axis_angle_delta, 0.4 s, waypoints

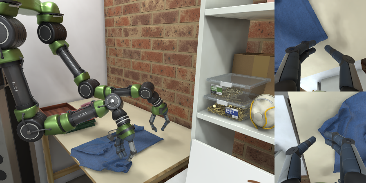R 514 -218 82, 0 0 -100, -69 72 0, 23, tips 0 -20 146, 12 19 147, -12 20 147. L 686 57 78, 0 0 -100, 100 10 0, 23, tips 0 20 146, 12 -19 147, -12 -19 147. Base. Camera 563 -990 587, 0 96 -27, 100 0 0

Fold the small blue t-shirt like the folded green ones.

right position: -1.3 0.8 -6.0; gripper: 2.4; thumb: 0.0 0.0 0.0; index: 0.0 0.1 0.0; middle: 0.0 0.0 0.0
left position: 0.4 0.2 -5.9; rotation: 0.04 -0.05 1.00 4.8; gripper: 2.1; thumb: 0.0 -0.1 0.0; index: 0.0 0.1 0.0; middle: 0.0 0.1 0.0
base: 0.0 0.0 0.0
